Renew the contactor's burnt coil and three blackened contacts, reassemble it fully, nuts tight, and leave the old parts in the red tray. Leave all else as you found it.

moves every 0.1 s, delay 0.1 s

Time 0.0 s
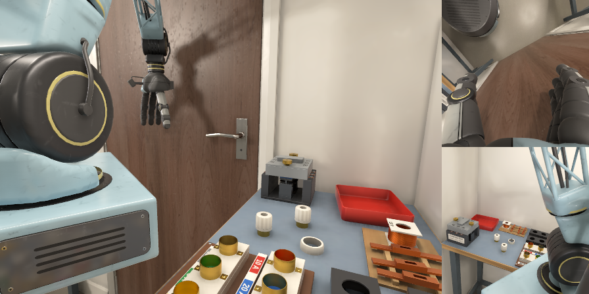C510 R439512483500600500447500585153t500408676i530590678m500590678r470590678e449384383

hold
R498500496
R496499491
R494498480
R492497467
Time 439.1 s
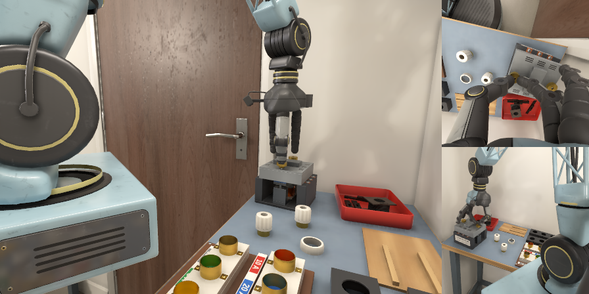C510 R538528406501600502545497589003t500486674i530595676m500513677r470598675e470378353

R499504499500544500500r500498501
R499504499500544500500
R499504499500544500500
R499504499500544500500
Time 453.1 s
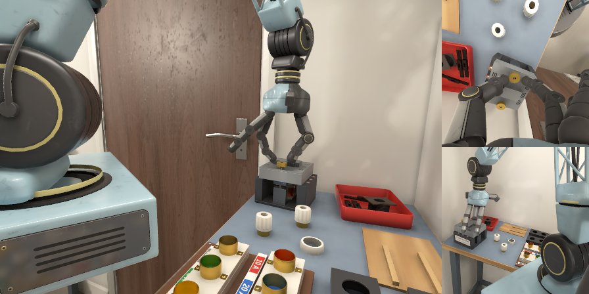C510 R538528405497600500400497499024t500475676i530625657m500522678r470625657e477380347

R500502500500458500500
R500502500500458500500
R500502500500462500500t500503500m500496500
R500502499499470500500t500505500m500494500
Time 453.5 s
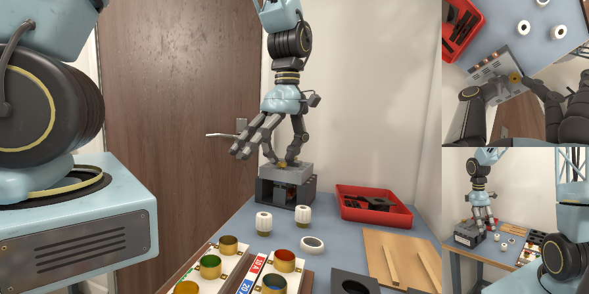C510 R538529405498600498414497448023t500475676i530625657m500522678r470625657e480380345

R500501499500481500500t500505500m500494500
R500500500500491500500t500501500m500494500
Rt500502499i500500501m500495498
Rt500505498i500496504m500492496r500496504
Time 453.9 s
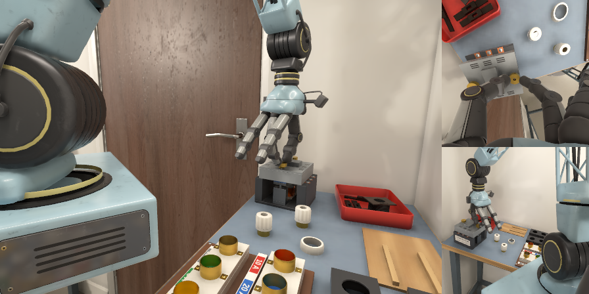C510 R537529405498600497425497434016t500478676i530625656m500517679r470624657e481380345

Ri500493506r500493506
R500501500500505500500t500507498i500494505m500493497r500493506
R500501500500513500500m500494498r500496503
R500501501500523500500t500505499i500501499m500494499r500496503
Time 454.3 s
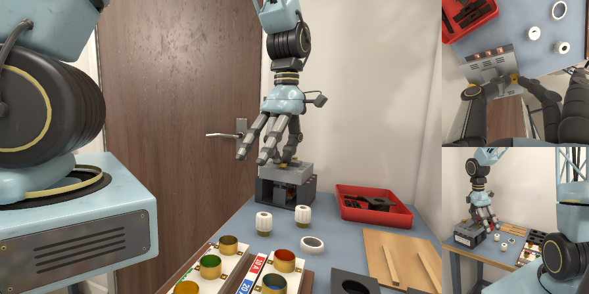C510 R538529405498600498417497444010t500481675i530615665m500514676r470618663e481380345

R500501501500534500500r500496503
R500502501500541500500t500504499i500502498m500493498r500495504
R500502501500543500500i500501499m500492497r500495504
R500502501500543500500t500504499i500501499m500491497r500495503
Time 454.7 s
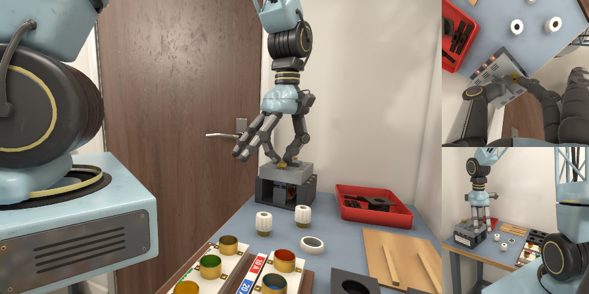C510 R537528405497600499400497491007t500483675i530613667m500513677r470613666e479380347

R500502501500543499500t500505498i500501499m500490496r500497502
R500502501500544499500i500501499m500489496r500497502
R501503500501544500500t500505498i500501499m500488495r500495503
R502503500501543500500i500501499m500488495
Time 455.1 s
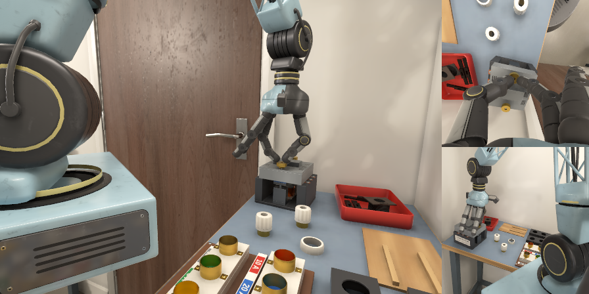C510 R537528405497600502419497559004t500486673i530608670m500513677r470607670e476379349

R501503500500543500500t500505498i500501499m500486494r500495503
R501503500500544500500i500502499r500494503
R501503500500544500500i500502498r500494503
R501503499500543500500
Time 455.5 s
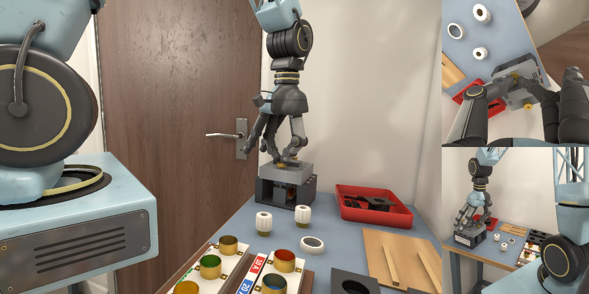C510 R537528406498600503462497593004t500486673i530606672m500512677r470601673e474379351

R501503499500543500500r500495502
R501503499500543500500r500495502
R501503499500544500500
R501503499500544500500
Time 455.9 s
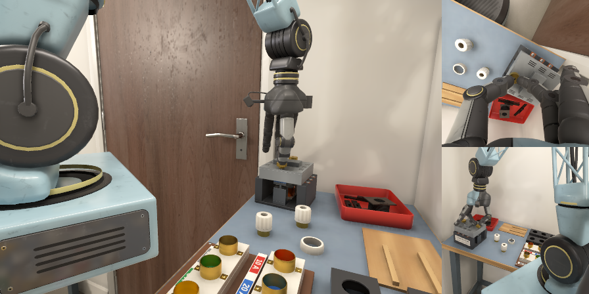C510 R538528406500600503524497597004t500486673i530602674m500513677r470596675e471379353

R500503499500543500500
R500503498500543500500
R500503498500542500500
R500503498500542500500
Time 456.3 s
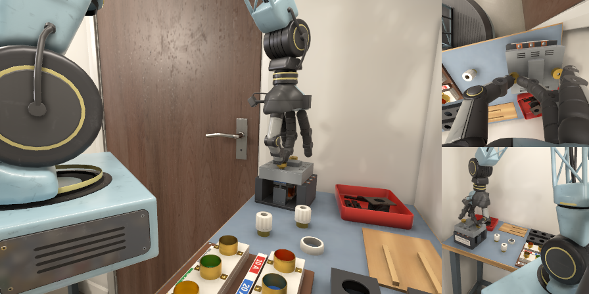C510 R538529406502600503577497564004t500486673i530602674m500512677r470596676e469378355

R500503498500542500500
R499503499500542500500
R499503499500542500500
R499503499499543500500
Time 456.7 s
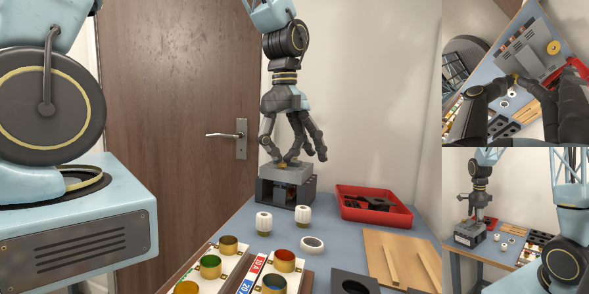C510 R538529405503600501600497508004t500486673i530602674m500512677r470596676e468378357

R499503499499543500500
R499503499500543500500
R498503499500544500500
R498503499500544500500
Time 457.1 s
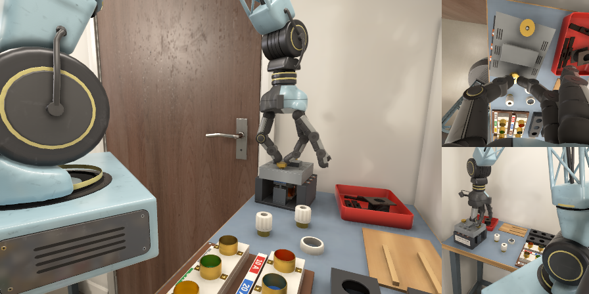C510 R538529405503600499580497441004t500486673i530602674m500512677r470596676e466379360

R498503500500543500500
R498503500500543501500
R498503500499543501500
R498503500499541500500i500506497m500487494
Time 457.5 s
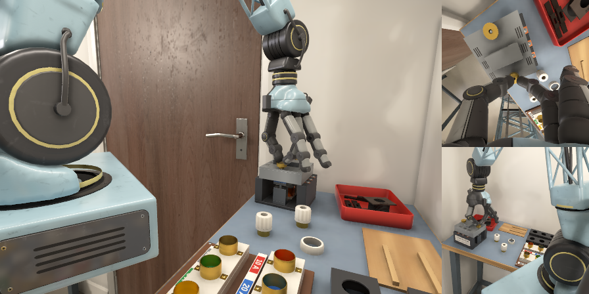C510 R538529405501600497530497405004t500486673i530602674m500512677r470596676e465379363

R498503501500533500500t500500499i500509494m500494497r500509495
R499503501500523500500t500493502i500516489m500504500r500520488
R499503501500512501500t500490503i500518486m500510502r500521487
Rt500489503m500511502r500521485
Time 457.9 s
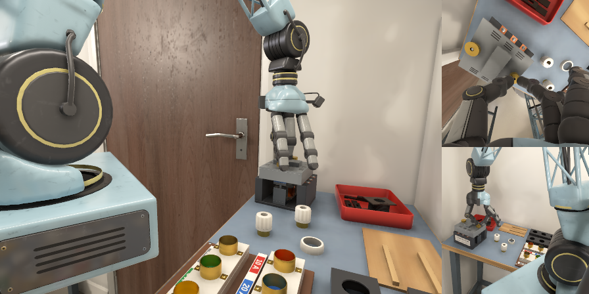C510 R538529405501600497503497400007t500485673i530617664m500515676r470612666e464380365

Rt500487504i500508493m500510502
Rt500489503m500503501
Rt500492502r500503498
Rt500499500m500499500
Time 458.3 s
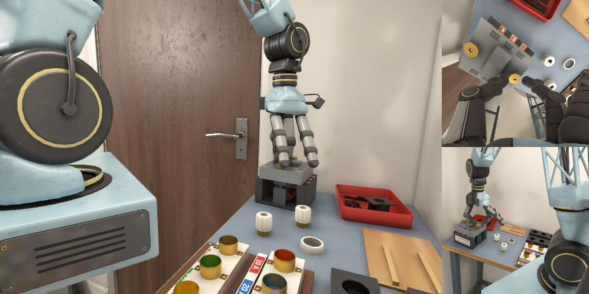C510 R538529405500600497502497400028t500472677i530625657m500523679r470625656e465380365

R500500500500497500500t500502499
R500500500500489499500t500503499
R500499500500479499500
R500498500500467500500
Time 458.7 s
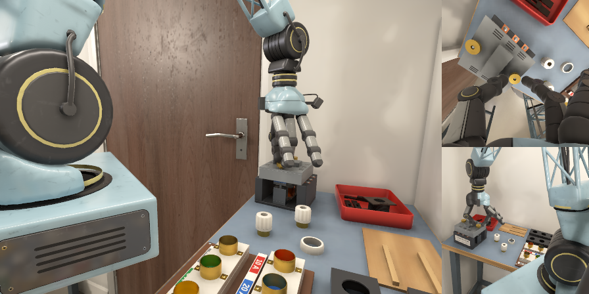C510 R538529405502600497519497402026t500474676i530625657m500523678r470625657e465380364

R500498500500459500500
R501498499500457500500t500501500
R500498499500457500500
R500498500500458500500
